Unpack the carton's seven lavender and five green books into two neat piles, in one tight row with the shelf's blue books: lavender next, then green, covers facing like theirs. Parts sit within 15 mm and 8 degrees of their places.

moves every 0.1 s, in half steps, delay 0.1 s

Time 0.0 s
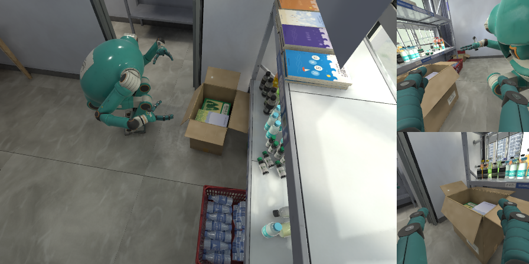C556 R450757469580507559558509419126t500425646i512574647m488574647e339772468 L434752595517507402403519485126t500575645i512426647m488426647e370797643

hold
R500498500 L500498500
R500490500e495484493 L500490500e497490505
R500478500e491470488 L498478499e496478507
R497468501e491462488 L498468499e496466507
R498458499e491458486 L500458500e500460509
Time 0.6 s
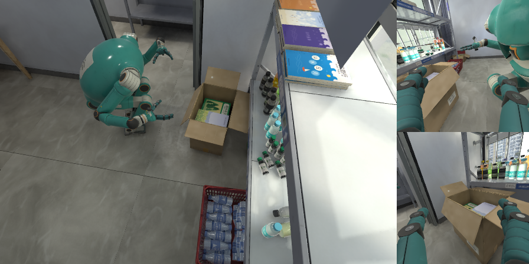C556 R450755469580507559558509419126t500425646i512574647m488574647e338769467 L434749595517507402403519485126t500575645i512426647m488426647e370795644

R498448499e492454482 L500448500e505456512
R500446500501500498500e493454480 L500446500501500498500e506454510
R500452500e493458487 L500452500e500454504
R500458500e496460491 L500458500e494454499
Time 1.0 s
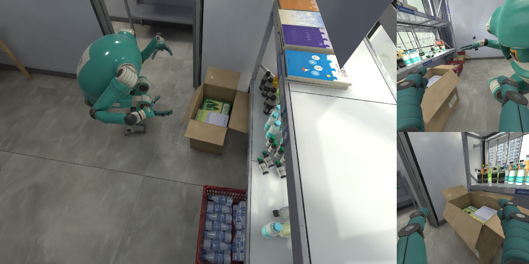C556 R450744469580507559558509419126t500425646i512574647m488574647e336759463 L434739595517507402403520485126t500575645i512426647m488426647e371785646

R500460500e496460491 L500458500e492454498
R500458500e496458491 L500458500e493452501
R500458500e497458489 L500458500e493452501
R500458500e497458489 L500458500e493452501
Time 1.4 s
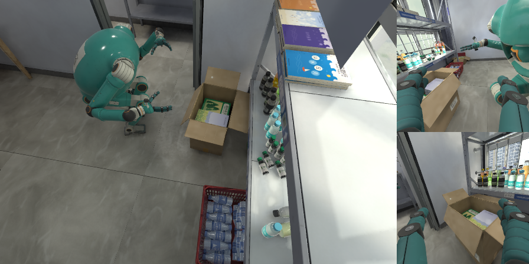C556 R449734469580506559559509419126t500425646i512574647m488574647e335750461 L434729595517507402403520485126t500575645i512426647m488426647e370775646

R500458500e497458489 L500458500e493452501
R500460500e496460491 L500462500e492454498
R500462500e498462492 L500462500e492454498
R500462500e498462492 L500460500e494454499
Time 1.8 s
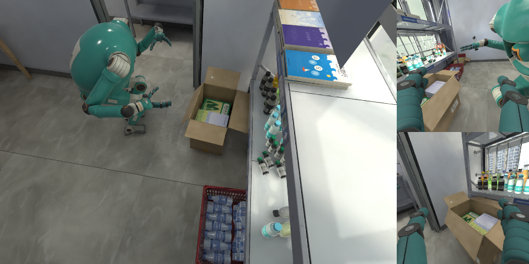C556 R450725469580507559558509419126t500425646i512574647m488574647e335740458 L434720595517507402403520485126t500575645i512426647m488426647e369764646

R500460500e497460489 L502460501e495452502
R500460500e497460489 L502460501e494452503
R500462500e498460492 L500462500e493454501
R500462500e499460490 L500464500e493454501
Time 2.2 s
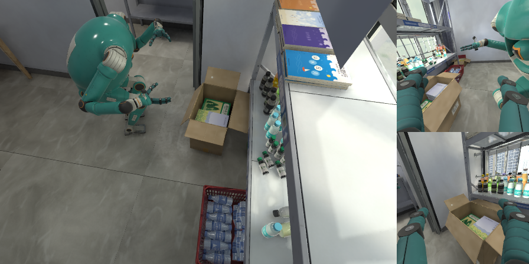C556 R450716469580507559558509419126t500425646i512574647m488574647e334732456 L434711595517507402403520485126t500575645i512426647m488426647e368754647

R502462501e497460489 L500464500e492454502
R502468501499500502500e497462494 L502468501e490456501
R500478500e496468498 L502478501499500502500e488462501
Re496480498 L500490500e491478504
